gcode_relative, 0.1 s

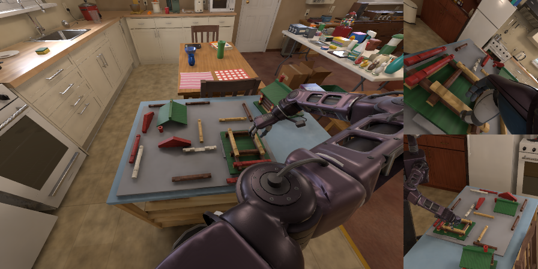R 206 -510 894, 0 3 -100, 65 76 2, 26, tips 12 20 105, 20 59 106, 5 59 105, -9 33 53, -19 34 48. Base. Head -45 49. Camera 104 -59 1356, 47 -46 -76, -70 -71 0

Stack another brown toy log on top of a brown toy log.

G91 G1 X16.2 Y-1.4 Z4.6 A0.3 B-0.4 C-2.8 S24.7
M100 (thumb) -0.1 1.1 0.0
M100 (index) 0.0 -1.9 0.0
M100 (middle) 0.0 -1.8 -0.1
M100 (ring) 0.1 1.1 0.8
